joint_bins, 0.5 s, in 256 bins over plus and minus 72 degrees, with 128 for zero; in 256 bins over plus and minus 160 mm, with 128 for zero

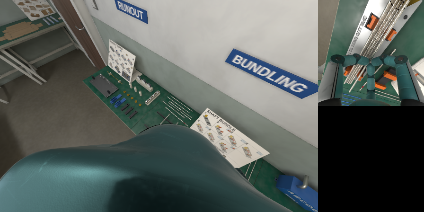R joints 81 20 56 -32 -100 -53, 76 -358 833, 0 0 -100, 90 -45 0, 6, tips 0 -14 135, 9 5 135, -8 5 136. Torso joints 838. Base. Camera 92 16 1714, 46 13 -88, 27 -96 0

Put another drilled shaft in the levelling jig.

112 117 171 115 112 93 32 128 128 128 129 129 127 127 128 127 128 128 128 128
